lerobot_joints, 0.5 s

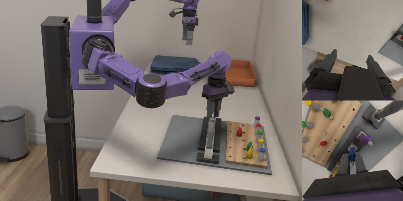R joints 71 58 111 101 40 119 62, 512 -280 931, 0 0 -100, -88 -47 0, 20. L joints 143 43 47 97 -22 -103 70, 501 241 1102, 0 0 -100, 0 -100 0, 94. Torso joints 736. Base. Camera 115 -1522 1506, 11 92 -38, 99 -11 4
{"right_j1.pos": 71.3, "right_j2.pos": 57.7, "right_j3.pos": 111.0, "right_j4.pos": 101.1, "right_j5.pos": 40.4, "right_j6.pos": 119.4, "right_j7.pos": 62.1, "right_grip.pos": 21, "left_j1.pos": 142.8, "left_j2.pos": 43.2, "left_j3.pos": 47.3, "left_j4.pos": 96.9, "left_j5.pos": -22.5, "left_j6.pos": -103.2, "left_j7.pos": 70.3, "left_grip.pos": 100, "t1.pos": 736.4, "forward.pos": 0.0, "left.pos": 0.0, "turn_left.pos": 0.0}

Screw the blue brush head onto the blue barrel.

{"right_j1.pos": 72.6, "right_j2.pos": 57.9, "right_j3.pos": 109.4, "right_j4.pos": 101.1, "right_j5.pos": 41.5, "right_j6.pos": 118.6, "right_j7.pos": 60.9, "right_grip.pos": 0, "left_j1.pos": 142.8, "left_j2.pos": 43.2, "left_j3.pos": 47.3, "left_j4.pos": 96.9, "left_j5.pos": -22.5, "left_j6.pos": -103.2, "left_j7.pos": 70.3, "left_grip.pos": 100, "t1.pos": 736.4, "forward.pos": 0.1, "left.pos": 0.0, "turn_left.pos": 0.0}
